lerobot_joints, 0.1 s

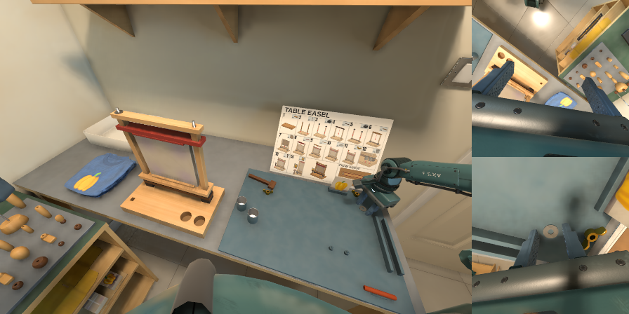R joints 75 70 -114 67 -78 53 -98, 406 -559 21, 0 0 -100, 100 3 0, 38. L joints 125 73 -84 124 -57 115 -121, 290 300 440, 0 0 -100, 0 100 0, 110. Torso joints 432. Base. Camera 112 -14 608, 74 -13 -66, -17 -99 0
{"right_j1.pos": 74.9, "right_j2.pos": 69.8, "right_j3.pos": -114.2, "right_j4.pos": 66.7, "right_j5.pos": -78.5, "right_j6.pos": 52.9, "right_j7.pos": -97.7, "right_grip.pos": 34, "left_j1.pos": 124.9, "left_j2.pos": 73.2, "left_j3.pos": -84.3, "left_j4.pos": 124.1, "left_j5.pos": -57.4, "left_j6.pos": 115.2, "left_j7.pos": -121.1, "left_grip.pos": 100, "t1.pos": 431.9, "forward.pos": 0.0, "left.pos": 0.0, "turn_left.pos": 0.0}

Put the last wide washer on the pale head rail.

{"right_j1.pos": 74.5, "right_j2.pos": 69.4, "right_j3.pos": -114.2, "right_j4.pos": 66.2, "right_j5.pos": -78.2, "right_j6.pos": 52.5, "right_j7.pos": -97.9, "right_grip.pos": 34, "left_j1.pos": 124.8, "left_j2.pos": 73.2, "left_j3.pos": -84.4, "left_j4.pos": 124.0, "left_j5.pos": -57.5, "left_j6.pos": 115.1, "left_j7.pos": -121.1, "left_grip.pos": 100, "t1.pos": 432.0, "forward.pos": 0.1, "left.pos": 0.2, "turn_left.pos": 0.0}
